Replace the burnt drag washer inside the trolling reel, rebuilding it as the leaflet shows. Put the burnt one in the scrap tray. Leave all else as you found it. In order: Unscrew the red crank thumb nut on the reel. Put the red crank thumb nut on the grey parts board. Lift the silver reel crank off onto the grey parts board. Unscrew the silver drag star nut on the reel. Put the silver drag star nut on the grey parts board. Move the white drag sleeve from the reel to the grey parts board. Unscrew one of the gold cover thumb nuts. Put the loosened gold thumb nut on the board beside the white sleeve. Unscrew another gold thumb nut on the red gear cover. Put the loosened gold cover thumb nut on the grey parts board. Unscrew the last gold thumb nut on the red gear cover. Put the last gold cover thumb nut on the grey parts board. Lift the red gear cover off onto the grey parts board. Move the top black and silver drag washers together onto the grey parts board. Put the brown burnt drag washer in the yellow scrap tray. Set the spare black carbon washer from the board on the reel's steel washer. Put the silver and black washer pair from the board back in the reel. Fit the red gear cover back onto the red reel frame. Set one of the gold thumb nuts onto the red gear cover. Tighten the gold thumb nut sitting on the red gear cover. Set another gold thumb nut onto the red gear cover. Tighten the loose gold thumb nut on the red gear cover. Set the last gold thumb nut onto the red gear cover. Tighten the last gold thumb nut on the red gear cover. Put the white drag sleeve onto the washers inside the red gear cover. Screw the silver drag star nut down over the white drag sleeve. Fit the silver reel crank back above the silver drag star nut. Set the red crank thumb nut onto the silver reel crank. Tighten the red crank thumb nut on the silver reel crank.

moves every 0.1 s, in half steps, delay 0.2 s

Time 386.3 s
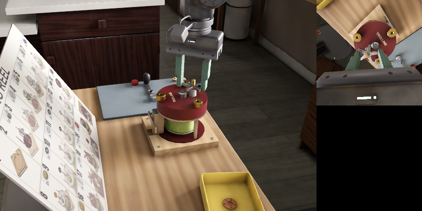C532 R520596425500600500409500541045e587474419

R503498500500532500500
R503498500500526500500
R503498500500524500500
R503498500500524500500
R503498500500524500500
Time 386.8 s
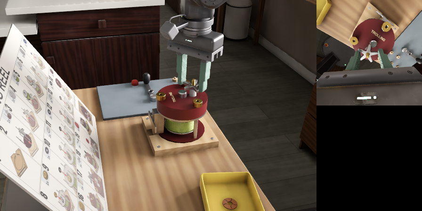C532 R520596425500600500422500563045e587474419

R503498500500522500500
R503498500500524500500
R503498500500522500500
R503498500500518500500
R503498500500514500500
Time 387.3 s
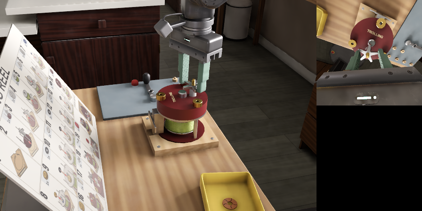C532 R520596425500600500435500576045e587474419

R501498499500496500500
hold
hold
hold
hold
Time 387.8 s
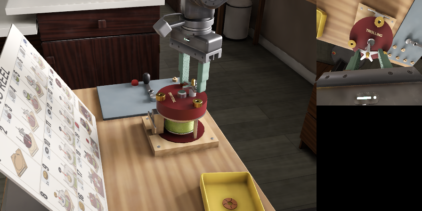C532 R520596426500600501436500577044e587474419

R503498500500498500510
hold
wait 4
R501490501
R501466501
R492448515499516501500
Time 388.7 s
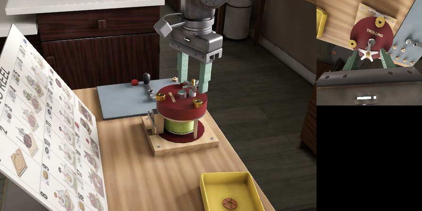C532 R520595425500600501436500576054e588474419

R473450551499552501500
R455466583500582500500
R446484602500596500500
R443496605500600500500
R445508606500600500500
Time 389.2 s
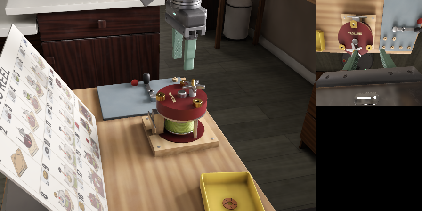C532 R513586438500600500473500596054e589473424

R447526601501600501500
R452552589501598501500
R463578571501598501500
R474600550501598501500
R486600528501590501500
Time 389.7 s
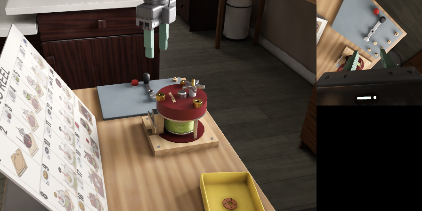C532 R497596465500600500568500573054e571488438

R495580512501570501500
R500552503500546503500
R503524500499522501500
hold
hold
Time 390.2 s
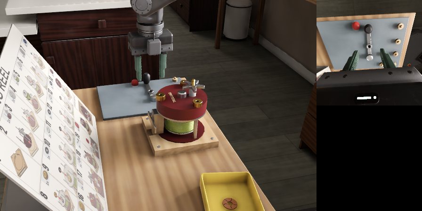C532 R495615469500600500596500526054e562498441

hold
hold
hold
R500498497
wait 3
R501506501501502501474
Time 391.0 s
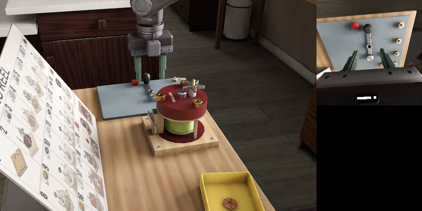C532 R495614469500600500596500527054e562498441

R503516503
R503526500500502500500
R503534500
R501538499
R501536501
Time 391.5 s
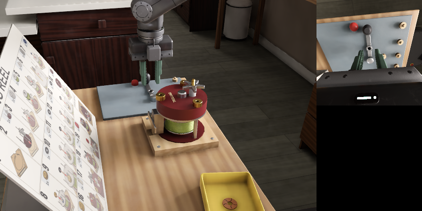C532 R495619469500600500597500525028e561499441

R503524500
R500510500
R501502499
hold
hold
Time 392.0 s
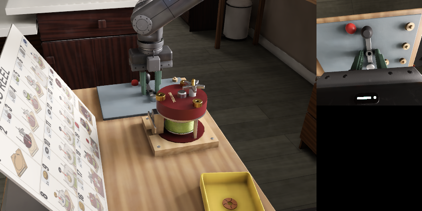C532 R495626469500600500597500525028e557504442

hold
R503498500500500500472
hold
hold
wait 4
R500498500
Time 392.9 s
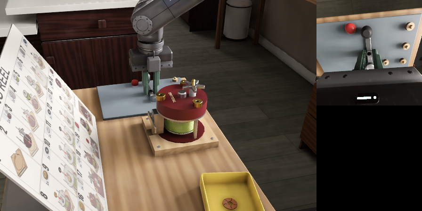C532 R495626469500600500597500525017e558504442

R500486500
R503466500
R503438497
R505408494
R510390482
R520384469
R531394447
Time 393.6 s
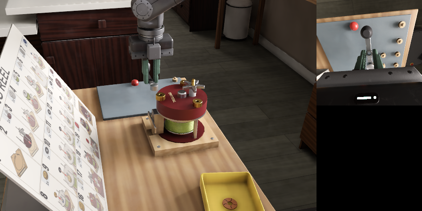C532 R496611468500600500597500525017e566493440

R543414425
R552442407
R560470395
R562488389
R564496390
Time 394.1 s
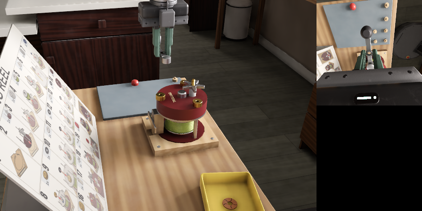C532 R506589450500600501597500525017e582477429

R556500405
R543504428
R526504456
R512500481
hold
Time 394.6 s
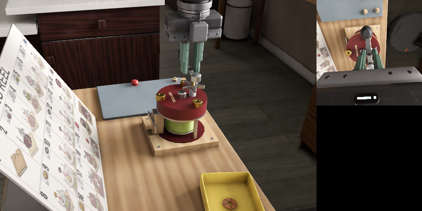C532 R520589426500600501597500525017e592471419

hold
hold
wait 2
R503500503
hold
hold
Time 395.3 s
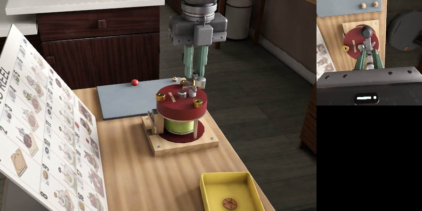C532 R520589424500600500597500525017e592471419

hold
R501502499
R501508499500498500500
R501512499
R503512500
R501512501
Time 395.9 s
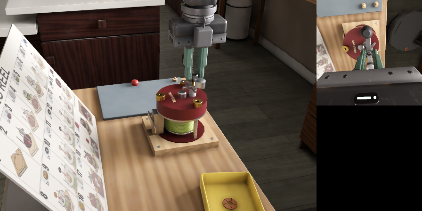C532 R520590424500600500597500526017e591472419

R501512501
R503510500
R504506501
hold
R501500501
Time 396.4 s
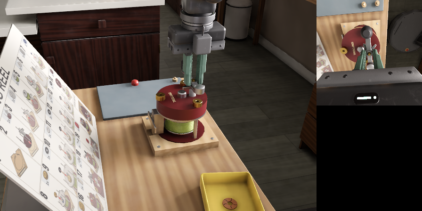C532 R520594424500600500597500526017e589473418

hold
hold
R503498500500500500512
hold
hold
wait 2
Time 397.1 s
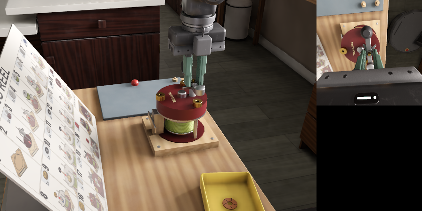C532 R520594424500600500597500526021e589473418

hold
R501496501
R501480501
R502462504500496500500
R491448522501478501500
R473446545500458500500
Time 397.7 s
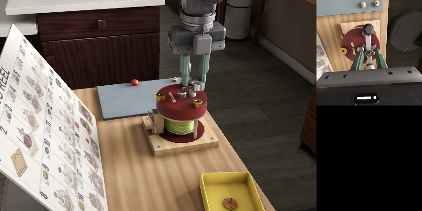C532 R520591425500600500596500526029e591472419

R454466575500446500500
R441488595500444500500
R436500604500444500500
R435500605500444500500
R438504605500442500500
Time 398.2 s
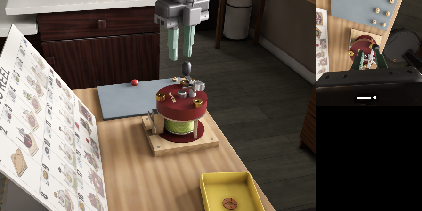C532 R509583442500600500578500563029e585476428

R437512602501442501500
R440528599501444501500
R444548592501444501500
R452572580499442501500
R462590563500442500500
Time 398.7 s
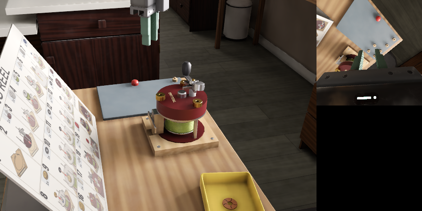C532 R492587469500600500535500593029e568490441

R474606544501444501500
R483610525501446501500
R492592512501456501500
R499564504500470503500
R503530500500484503500
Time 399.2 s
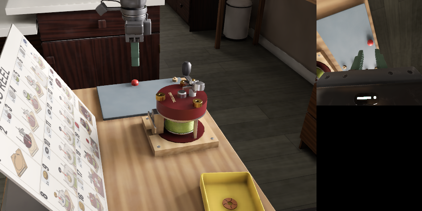C532 R483613482500600500485500599029e555509449

hold
R501498499
hold
hold
R501498499
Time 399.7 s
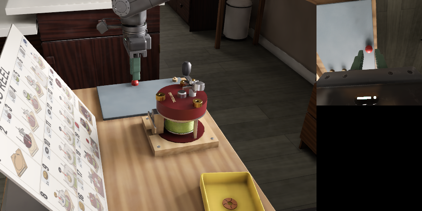C532 R483620483499600500475500597029e554511449

hold
R500498497
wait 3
R503506500
R503514500
R501524499
R501526499
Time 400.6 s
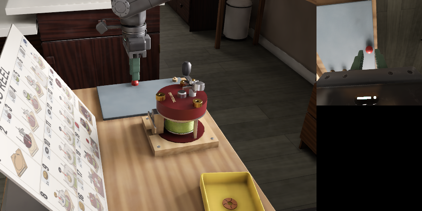C532 R483621482499600500475500597029e554512449

R501520499
R503510500
hold
hold
hold
